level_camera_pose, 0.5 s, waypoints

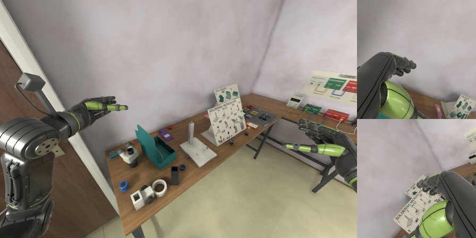R 369 241 291, -56 18 81, 75 -31 58, 96, tips 15 -12 123, 21 106 124, 4 106 125, -13 107 122, -28 104 102. L -215 178 383, 72 17 67, 69 -7 -73, 96, tips 15 12 123, 21 -106 124, 4 -106 125, -13 -107 122, -28 -104 102. Base. Head 6 32. Camera 694, 0 54 84, 100 0 0
R592560323444518581575469558096t500500500i500500500m500500500r500500500l500500500 L446544346572517567569493427096t500500500i500500500m500500500r500500500l500500500 B500500500 E500500

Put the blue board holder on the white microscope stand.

R591560322445518581575468558096 L445544345573516567568493427096 B543471496
